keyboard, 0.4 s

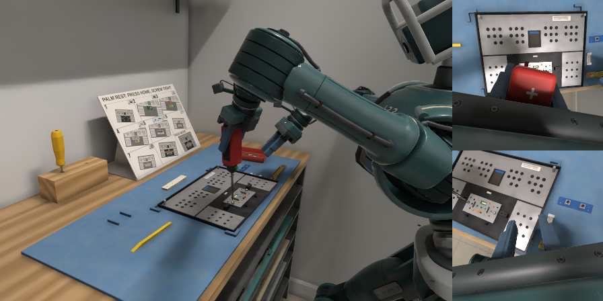R 150 336 982, -65 76 -5, -8 0 100, 34. L 23 268 812, -24 93 28, 69 -4 72, 42. Base. Camera 458, 2 33 94, 100 -5 0

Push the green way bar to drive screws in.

R> a4 f3 s6 k1 e1 l2 z24 L> r8 s1 x10
